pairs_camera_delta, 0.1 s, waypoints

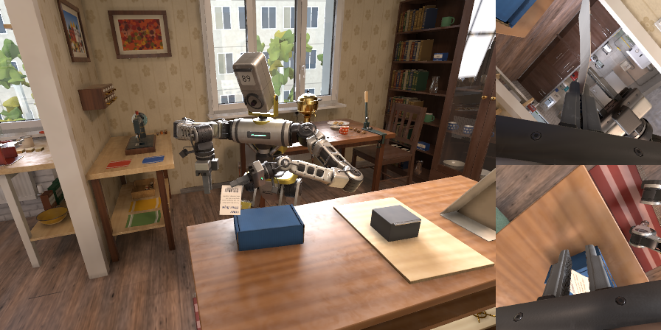R -147 87 1038, 4 93 36, 10 -36 93, 20. L -54 75 1057, -91 39 -14, -11 -54 -83, 0. Base. Camera 636, -4 -93 -36

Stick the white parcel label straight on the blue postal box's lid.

R: position x=+1 y=+0 z=-1 | L: position x=+0 y=+1 z=+0 rotation rx=-0.4 ry=+0.0 rz=-0.1 grip=+1 | base forward=+0 left=+0 turn_left=+3.0
